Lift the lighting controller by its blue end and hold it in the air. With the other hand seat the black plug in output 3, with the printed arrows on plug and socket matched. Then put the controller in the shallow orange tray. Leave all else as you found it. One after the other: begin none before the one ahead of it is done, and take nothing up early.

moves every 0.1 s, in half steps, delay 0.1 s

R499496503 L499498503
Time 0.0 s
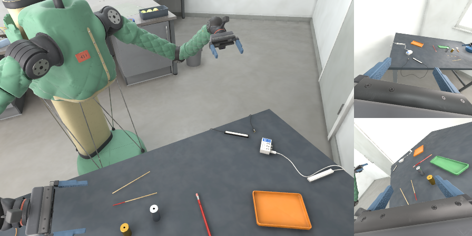C541 R428636326593529523512536408110e266648366 L551613492519528406402504482110e488673629

R499492503 L499494503
R499480503e504482496 L499482503e502486495
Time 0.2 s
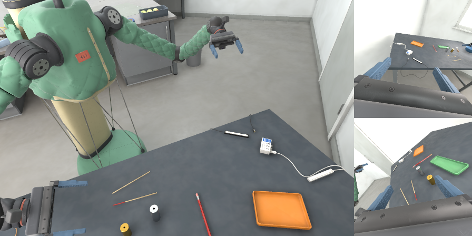C541 R428636326593529524512536408110e266648366 L551613492519529406402504482110e488673629

R499464503e504464496 L499466503e500470496
R497450504e504452496 L497452504e502458495
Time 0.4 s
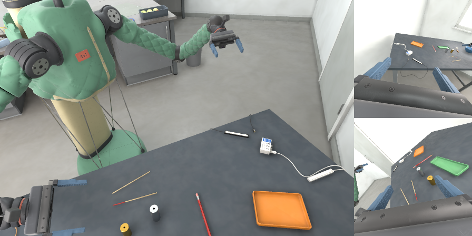C541 R428634326593529524512536408110e266646366 L551611491519529406402504482110e488672629

R497444504e505450493 L497446504e506454495
R499446503e505450493 L499446503e508454494
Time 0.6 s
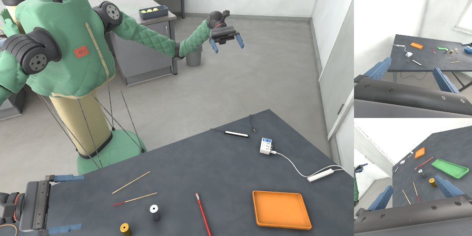C541 R428629326593529524512536408110e266642366 L551605492519529406402504482110e488667629

R501450502e505450493 L501450502e505456493
R499456503e506454495 L499456503e502460495
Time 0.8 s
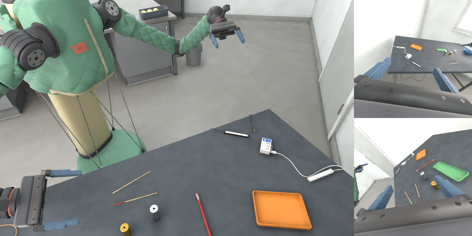C541 R428623326593529524512536408110e266637366 L551600492519529406402504482110e489662629

R499454503e504456496 L499458503e502462495
R499456503e504456496 L499458503e502462495
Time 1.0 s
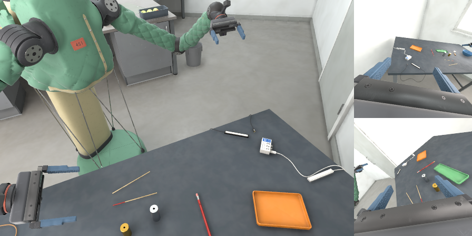C541 R428619326593529524512536408110e266632366 L551595492519529406402504482110e489657629

R499454503e506454495 L499456503e502460495
R499456503e504454496 L500456504e500460496
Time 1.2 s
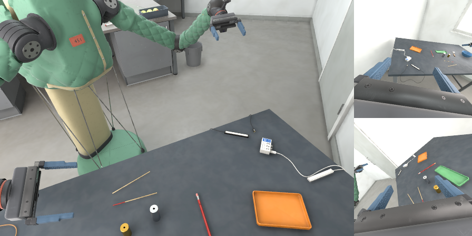C541 R428614326593529524512536408110e266628366 L551591491519529406402504482110e489653629

R497466504e505458497 L498466505e496464496
R497480504e505474497 L499482503e496480496
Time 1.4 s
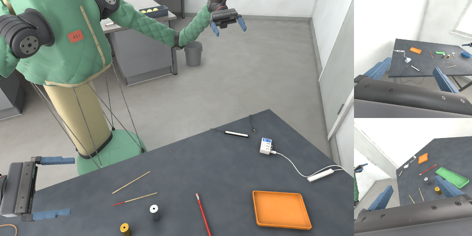C541 R428610326593529524512536408110e266623366 L551587492519529406402504482110e489648629

R499492503
L499500503
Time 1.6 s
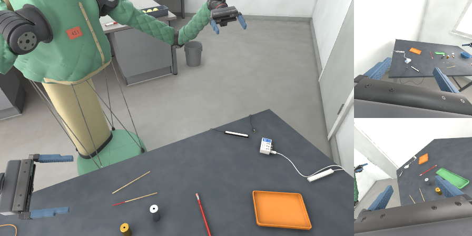C541 R428609326593529524512536408110e266620366 L551586492519529406402504482110e488645629

hold
hold
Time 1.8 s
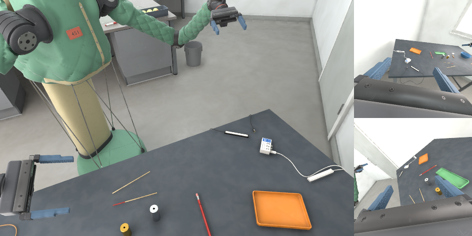C541 R428609326593529524512536408110e266620366 L551586492519529406402504482110e488646629

R513498513508502503500 L499502498
R532504524516506505496 L501510493502500499495
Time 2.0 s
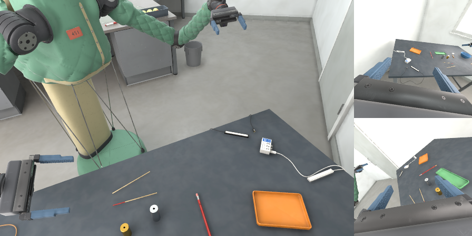C541 R429609326593529524512537408110e266620366 L551586492519529406402504482110e488645629

R552508532524510508500 L504518487504502498500
R564512537530512510495 L507522483504502500490
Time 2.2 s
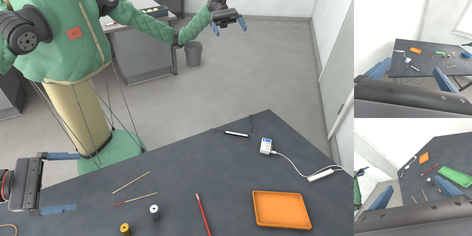C541 R433610329593529523508544411106e267617364 L551588490519529406402505482110e488646628

R568514542531512509500 L507528478504502500500
R569512543531512509497 L505530475506502499495
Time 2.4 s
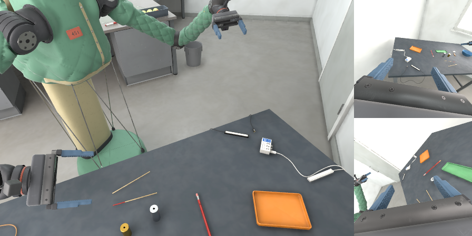C541 R441612332593530523503555416104e269611359 L553591488518531407402505483100e489646627

R557510536527510509500 L504526478
R542506530522508509500 L504522482504500498500
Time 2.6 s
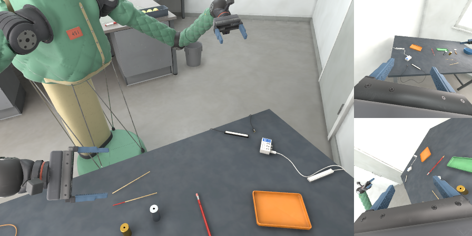C541 R448614337593530522498564423101e273603354 L553594485517533407401506484095e489647625

R538506526522508507500 L503522485504500498495
R538506526521510505500e544500480 L503520485504502500500
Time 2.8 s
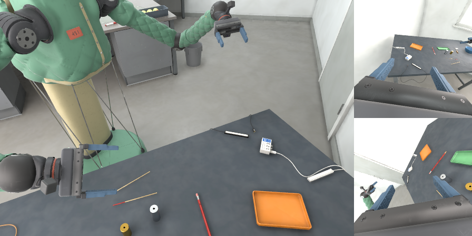C541 R453615339592532522493570429101e277596350 L554597482517534408402507484090e490647624

R541508528519510506500e548540489 L504522482504502500500
R544508529520508508497e553562493 L506522481504500498500
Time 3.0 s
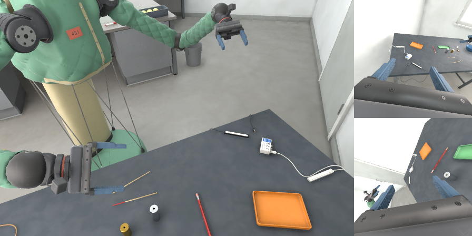C541 R458616342592532521489575435101e280594348 L554599480517536408401507485090e490647622

R552508532522510509495e563584500 L505526479504500498495
R566512541528514511500e577594501 L507530474506502499500
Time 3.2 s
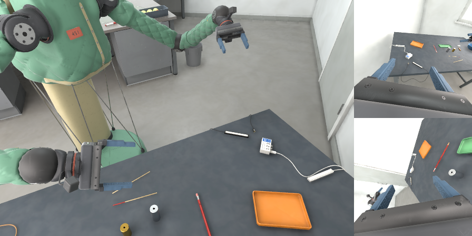C541 R463618345592533521485580441101e285599347 L555603478517537409401508485085e491648620

R577516546530516514495e593584498 L508534471506502499495
R583518548531518516500 L508538471506502499500
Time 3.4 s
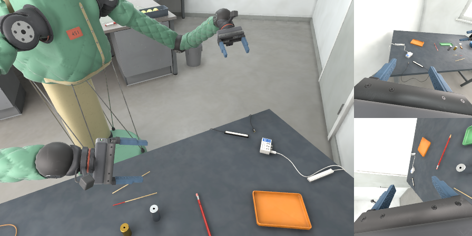C541 R471620349592535520479585451092e292608347 L556606474516539409401508486080e491649618

R586520550529518517497 L508538471506502499495
R585520553527520518500 L508536471506502499500
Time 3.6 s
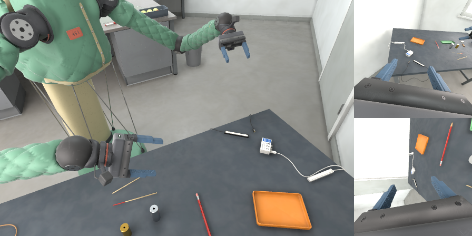C541 R480622354591538518470588462089e302615346 L557611471516541410401509487075e492649615

R587520552525522519497 L508536471506502499495
R587520552522522520500 L505534470508502498500
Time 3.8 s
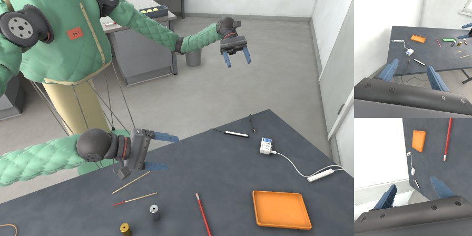C541 R490625359589543515462589474086e314623347 L558615468515543411401509488070e492650613

R590522553519520524496 L507536470508502498495
R590524553517522525500 L508536471506502499500
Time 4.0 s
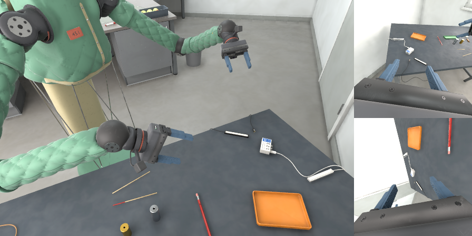C541 R499628365587549512453587484082e326631350 L559619464514546412401510489065e493650610

R588524554515522526497 L509536473506502499495
R587524552512522528500 L506534472506502499500
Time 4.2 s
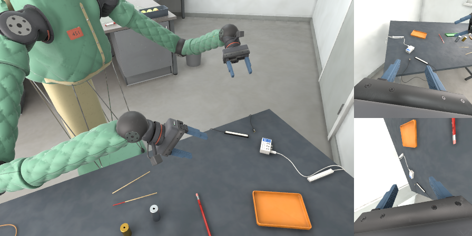C541 R510631370582556509444583494079e341637353 L560624460514548413401511490060e494651607

R584522551508520529497 L507534470506500499495
R585524553506520530500e646502540 L507536470505500497500e503510458
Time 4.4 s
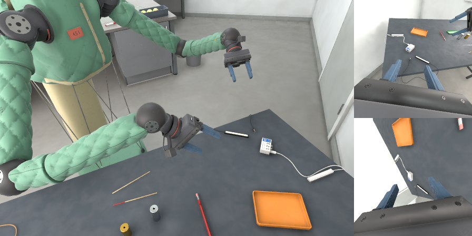C541 R519634375577564506436577502076e355640356 L561627457513550414401511491055e495651604

R584524551505520531497e645492543 L507538470505502497496e503510458
R584524551501520533500e643484548 L507536470506502499500e506506459
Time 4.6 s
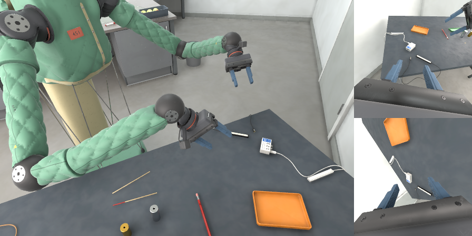C541 R528637381569572502428569509073e370641360 L562632454514552415401512492051e495652601

R582522551499520534497 L507536470508502498495e508502458
R575520547497518533500 L507534470508502498500
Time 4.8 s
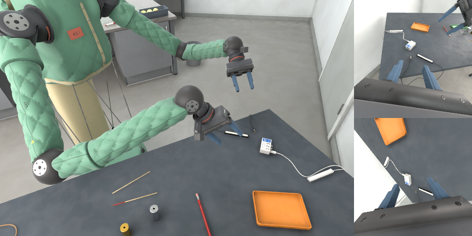C541 R538640386559580498421559515070e385639365 L563636450513554417401513493046e495652598

R569520543496516531497 L507534470506502499495
R570520545495516534500 L506536468506502499500
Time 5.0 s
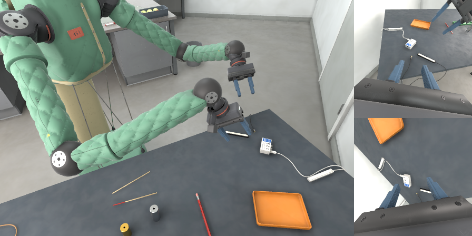C541 R546642391549587493415549519067e398636370 L564640447512556418401514494041e496653594

R568518542493516535497 L506536468506502499495
R566516541492514533500 L507534470508502498500
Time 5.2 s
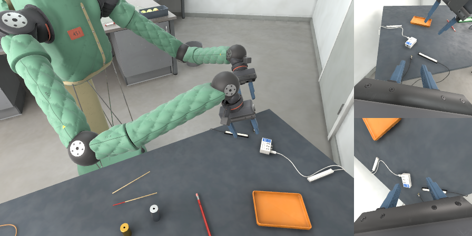C541 R554645395537592489411538524064e412632377 L565645443512558419401514496036e496653591

R564516542490514534500e620426578 L505532470507500496496
R563514540490512534500e619412583 L504528473505500497500
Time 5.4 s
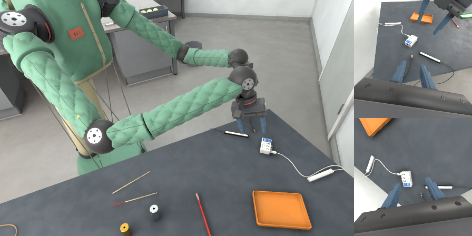C541 R562648400524596485408527528064e424626384 L566649440512560421401515497032e497653588

R561510536491512531495e617416602 L503524476504502500497
R556512535493512530500e612422623 L502518481504502500500
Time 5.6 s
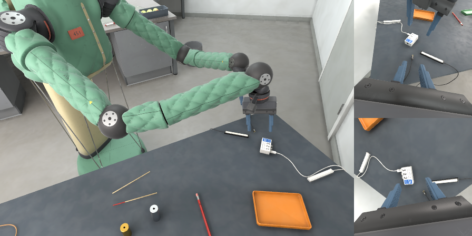C541 R569649404510598481406516531059e436617392 L567653437512562422401515497029e497653585

R548510532493510526500 L501514484504500498500
R532504524494508519500 L499508489
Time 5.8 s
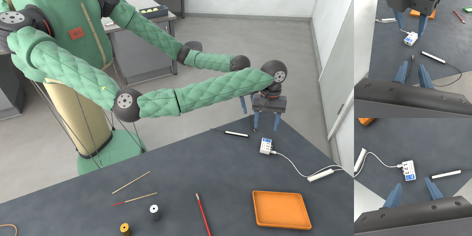C541 R575651408498598478407506535059e448609403 L567655435511563423401515498029e497653582

R518500513496504511500 L498502492502500499500
R504498504
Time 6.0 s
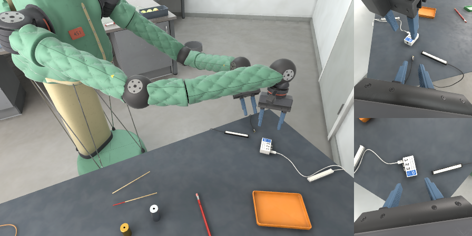C541 R579652410491597476407500538059e455602413 L567656434511563423401516498029e497653581

R496500500500500500500
L497498499
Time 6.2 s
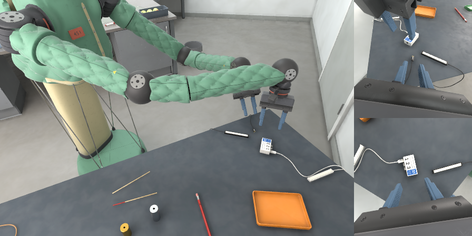C541 R579652410490597476407499538059e457600416 L567656434511563423401516498029e498653580

hold
hold
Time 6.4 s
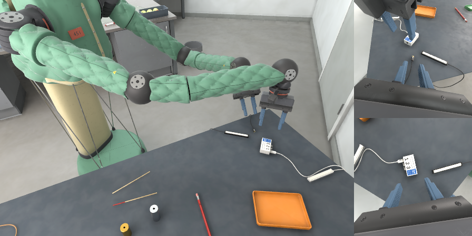C541 R579652410490597476407499538059e457600417 L567656434512563424401516498029e497653581

L498496501
R496496500 L496492500
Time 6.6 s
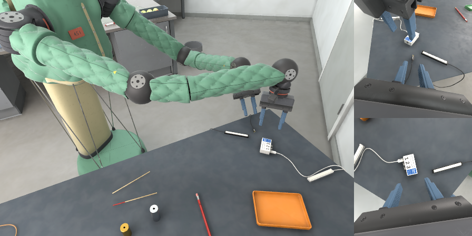C541 R579652410490597476407500538059e457600417 L568656434512563424401516498029e497653581

L495492498
hold
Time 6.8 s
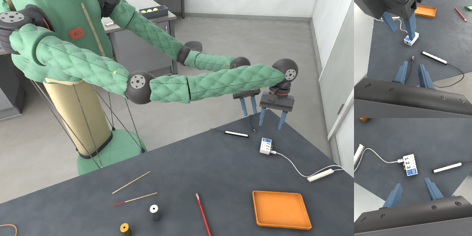C541 R579652410490597476407500538059e457600417 L567656434511563423401516498029e497653581

hold
hold
R493516495500500500497
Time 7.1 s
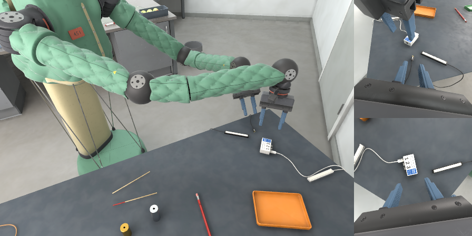C541 R579652410490597476407500538059e457600417 L567656434511563424401516498029e498653581

R492538488500500500495
R489554483
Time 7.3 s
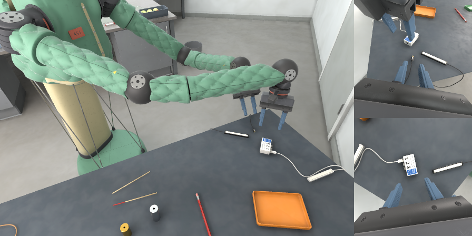C541 R579654410490597476407500538059e457601417 L567656434511563423401516498029e498653581

R488556481
R488546486
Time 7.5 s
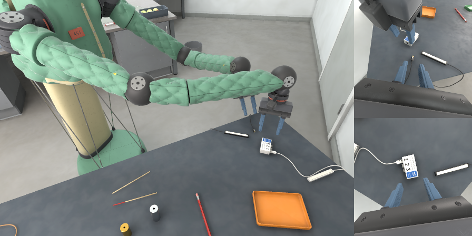C541 R579660408489596476407499538054e457603417 L567656434511563424401516498029e498653581

R490532489 L497496499
R493516495499500498500
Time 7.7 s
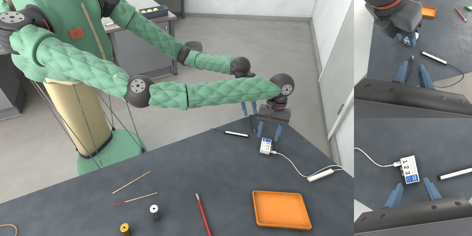C541 R578666406489596476407499538054e456605417 L567656434511563424401516498029e498653581

hold
R495496503
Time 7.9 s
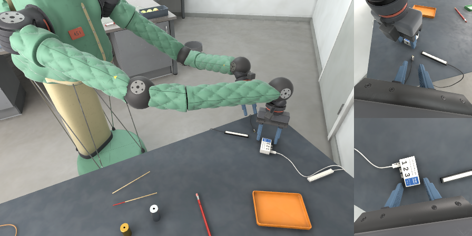C541 R578668405490596476407500538054e455606417 L567656434511563424401516498029e498653581

R495496503502500499460
R496496500502500499460
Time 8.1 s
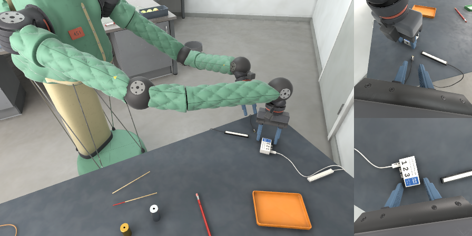C541 R578668406490596475407500538054e455606417 L567656434511563424401516498029e498653581

R496496500500500500460
R496496500500500500490
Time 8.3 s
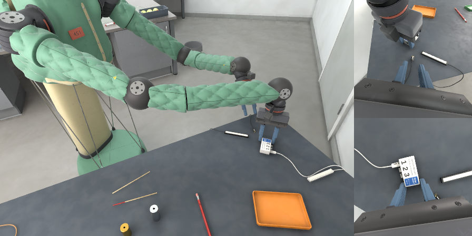C541 R578668406490597476407500538034e455607417 L567656434511563424401516498029e498653581

R496496500500500500490
R496494500500500500490
